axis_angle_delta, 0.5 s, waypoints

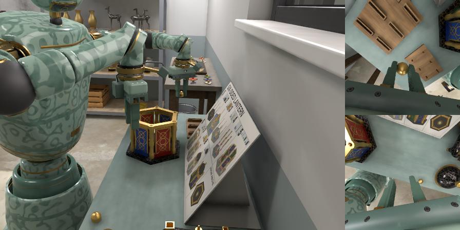R 468 -200 221, 0 0 -100, 64 -77 0, 32. L 511 291 154, 0 0 -100, -73 -68 0, 25. Base. Camera 709 -824 516, -19 91 -38, 98 22 3

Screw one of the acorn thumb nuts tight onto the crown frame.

right position: 0.0 0.0 0.0
left position: -4.1 -9.1 4.0; rotation: 0.00 0.01 1.00 33.1; gripper: 1.9
base: 0.0 0.0 0.0
